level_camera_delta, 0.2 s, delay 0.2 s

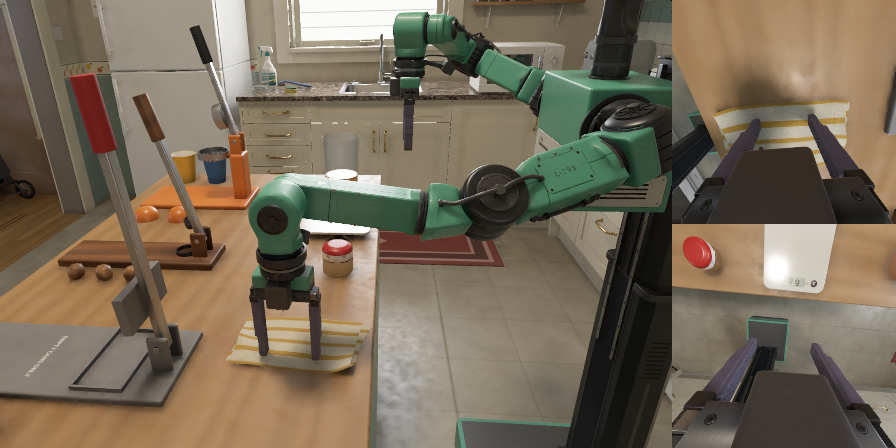R 153 265 1054, 0 100 0, 10 0 99, 80. L -82 467 589, 0 100 1, -99 0 15, 70. Camera 485, -1 41 91, 100 2 0

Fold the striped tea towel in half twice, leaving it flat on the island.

R500500500 L500509501
